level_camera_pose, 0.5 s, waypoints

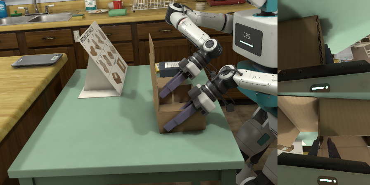R 53 501 1192, -79 60 -12, 3 -16 -99, 30. L 56 529 977, -80 60 -4, 4 0 -100, 9. Base. Camera 557, -3 38 92, 100 8 0
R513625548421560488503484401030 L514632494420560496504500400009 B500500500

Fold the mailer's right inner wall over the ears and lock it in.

R512630550418557498503500400000 L513636494418557496505500400000
